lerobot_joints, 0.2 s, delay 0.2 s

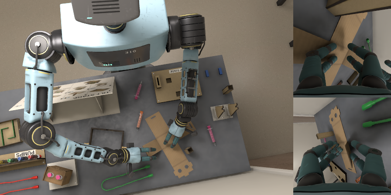R joints 79 18 -130 81 -1 13 -106, 442 58 871, 5 74 -67, -4 -67 -75, 41, tips 19 -28 131, 19 29 132, -19 28 130, -19 -28 131. L joints -25 14 -7 108 29 -46 148, 394 166 808, 53 -36 -77, 63 -44 64, 25, tips 19 21 131, 19 -21 131, -19 -20 131, -19 21 131. Torso joints 814. Base. Camera 446 44 2101, -21 3 -98, 13 99 0
{"right_j1.pos": 78.7, "right_j2.pos": 17.7, "right_j3.pos": -129.9, "right_j4.pos": 80.7, "right_j5.pos": -1.3, "right_j6.pos": 12.5, "right_j7.pos": -106.5, "right_grip.pos": 36, "right_thumb_x.pos": 18.6, "right_thumb_y.pos": -28.0, "right_thumb_z.pos": 130.9, "right_index_x.pos": 18.6, "right_index_y.pos": 29.0, "right_index_z.pos": 131.6, "right_middle_x.pos": -18.6, "right_middle_y.pos": 28.3, "right_middle_z.pos": 130.5, "right_ring_x.pos": -18.6, "right_ring_y.pos": -27.9, "right_ring_z.pos": 130.9, "left_j1.pos": -24.6, "left_j2.pos": 13.8, "left_j3.pos": -7.4, "left_j4.pos": 108.4, "left_j5.pos": 29.2, "left_j6.pos": -46.3, "left_j7.pos": 147.6, "left_grip.pos": 22, "left_thumb_x.pos": 18.6, "left_thumb_y.pos": 20.6, "left_thumb_z.pos": 131.2, "left_index_x.pos": 18.6, "left_index_y.pos": -20.6, "left_index_z.pos": 130.9, "left_middle_x.pos": -18.6, "left_middle_y.pos": -20.5, "left_middle_z.pos": 130.7, "left_ring_x.pos": -18.6, "left_ring_y.pos": 20.6, "left_ring_z.pos": 131.3, "t1.pos": 814.0, "forward.pos": 0.0, "left.pos": 0.0, "turn_left.pos": 0.0}

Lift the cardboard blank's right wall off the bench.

{"right_j1.pos": 93.1, "right_j2.pos": 6.0, "right_j3.pos": -137.2, "right_j4.pos": 88.9, "right_j5.pos": 3.9, "right_j6.pos": 5.1, "right_j7.pos": -93.5, "right_grip.pos": 36, "right_thumb_x.pos": 18.6, "right_thumb_y.pos": -28.0, "right_thumb_z.pos": 130.7, "right_index_x.pos": 18.6, "right_index_y.pos": 29.0, "right_index_z.pos": 131.5, "right_middle_x.pos": -18.6, "right_middle_y.pos": 28.0, "right_middle_z.pos": 131.4, "right_ring_x.pos": -18.6, "right_ring_y.pos": -28.2, "right_ring_z.pos": 130.8, "left_j1.pos": -24.2, "left_j2.pos": 13.7, "left_j3.pos": -7.7, "left_j4.pos": 107.5, "left_j5.pos": 29.5, "left_j6.pos": -45.7, "left_j7.pos": 147.2, "left_grip.pos": 27, "left_thumb_x.pos": 18.6, "left_thumb_y.pos": 21.1, "left_thumb_z.pos": 131.5, "left_index_x.pos": 18.6, "left_index_y.pos": -27.1, "left_index_z.pos": 132.8, "left_middle_x.pos": -18.6, "left_middle_y.pos": -32.8, "left_middle_z.pos": 132.8, "left_ring_x.pos": -18.6, "left_ring_y.pos": 20.8, "left_ring_z.pos": 131.3, "t1.pos": 813.6, "forward.pos": -0.2, "left.pos": 0.0, "turn_left.pos": 0.0}
